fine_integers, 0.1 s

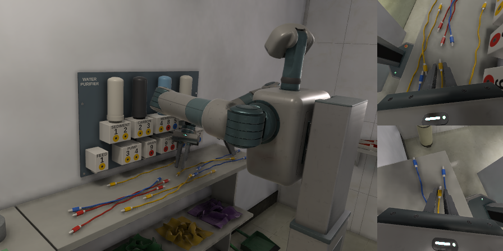R 501 -415 45, -23 -45 -87, -89 46 0, 21. L 553 -30 45, -19 46 -87, 92 40 0, 21. Camera -341 969 590, 63 -74 -25, -75 -66 6
50117,-41451,4467,13897,-22816,3758,2065,55334,-3048,4474,-14711,-22400,-3991,2059

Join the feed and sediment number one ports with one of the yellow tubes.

50037,-41280,2502,14081,-22691,3819,2065,55385,-2928,2685,-14967,-22248,-4065,2059
